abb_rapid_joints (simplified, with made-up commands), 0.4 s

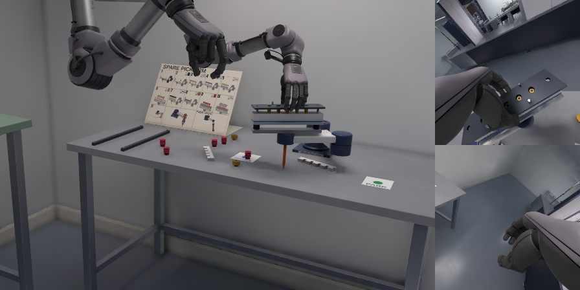R joints 13 16 128 15 -102 11, 480 -320 408, 1 0 -100, 100 -1 1, 32, tips 15 23 124, 23 71 125, 5 71 125, -11 40 66, -27 37 59. L joints 12 15 99 47 -90 -46, 482 252 235, -7 -5 -100, -56 83 0, 52, tips 15 -14 124, 24 -80 125, 5 -81 125, -14 -81 122, -34 -74 109. Torso joints 634. Base. Camera 1003 -1310 564, -42 86 -28, 89 45 3
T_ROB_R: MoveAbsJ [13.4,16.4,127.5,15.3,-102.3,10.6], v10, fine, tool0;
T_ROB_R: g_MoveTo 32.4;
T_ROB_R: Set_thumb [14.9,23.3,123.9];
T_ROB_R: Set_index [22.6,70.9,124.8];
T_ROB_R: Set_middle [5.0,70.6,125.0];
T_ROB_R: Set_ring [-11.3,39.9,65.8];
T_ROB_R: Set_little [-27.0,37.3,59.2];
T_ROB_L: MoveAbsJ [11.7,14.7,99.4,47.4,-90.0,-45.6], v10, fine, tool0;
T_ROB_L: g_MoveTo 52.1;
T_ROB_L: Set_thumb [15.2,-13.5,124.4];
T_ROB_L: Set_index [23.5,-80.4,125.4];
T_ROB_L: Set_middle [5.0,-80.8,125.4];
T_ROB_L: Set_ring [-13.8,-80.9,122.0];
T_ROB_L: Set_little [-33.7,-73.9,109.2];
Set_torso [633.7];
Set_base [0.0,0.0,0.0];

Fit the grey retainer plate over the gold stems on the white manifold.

T_ROB_R: g_MoveTo 32.5;
T_ROB_R: Set_thumb [14.9,22.8,123.9];
T_ROB_R: Set_index [22.8,70.1,124.8];
T_ROB_R: Set_middle [5.0,70.8,125.0];
T_ROB_R: Set_ring [-11.5,40.5,65.2];
T_ROB_R: Set_little [-27.1,37.5,59.1];
T_ROB_L: MoveAbsJ [11.9,14.8,99.0,47.5,-89.9,-45.8], v10, fine, tool0;
T_ROB_L: g_MoveTo 37.1;
T_ROB_L: Set_thumb [16.2,-45.5,116.4];
T_ROB_L: Set_index [22.5,-62.1,122.4];
T_ROB_L: Set_middle [5.0,-71.2,123.4];
T_ROB_L: Set_ring [-13.8,-76.8,121.6];
T_ROB_L: Set_little [-33.8,-73.3,109.2];
Set_base [-0.1,0.0,0.0];
